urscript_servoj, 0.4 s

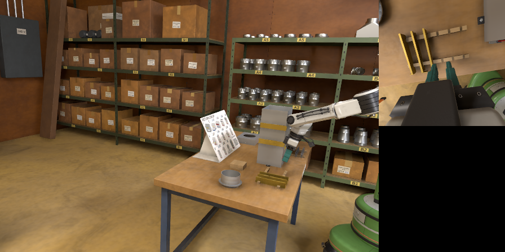R joints -11 84 114 99 -72 -54 -31, 687 -315 119, 11 -24 -96, -90 -43 0, 23. Torso joints 468. Base. Camera 1964 495 604, -59 -78 -22, -80 60 4
servoj([-0.1885, 1.4700, 1.9889, 1.7306, -1.2481, -0.9435, -0.5440])
rq_move(193)
set_torso([0.468])
set_base([0.000, 0.000, 0.0000])

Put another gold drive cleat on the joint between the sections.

servoj([-0.1766, 1.4153, 2.0396, 1.5360, -1.3367, -0.9006, -0.3493])
set_torso([0.467])
set_base([0.000, 0.000, 0.0004])
